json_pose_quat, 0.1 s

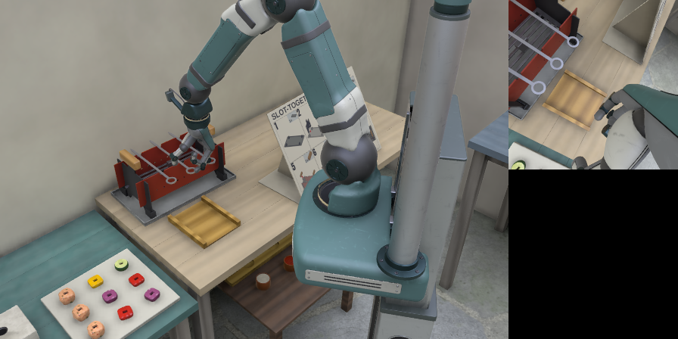R 479 -132 243, 46 41 -79, -54 -57 -62, 40, tips 15 9 115, 15 84 116, 6 43 74. Base. Camera 31 911 1042, 20 -79 -59, -97 -23 -2
{"arm": {"position": [0.479, -0.132, 0.243], "rotation": [0.294, -0.875, 0.356, -0.145], "gripper": 0.040, "thumb": [0.015, 0.009, 0.115], "index": [0.015, 0.084, 0.116], "middle": [0.006, 0.043, 0.074]}, "base": [0.000, 0.000, 0.000]}

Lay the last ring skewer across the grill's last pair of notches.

{"done": true}
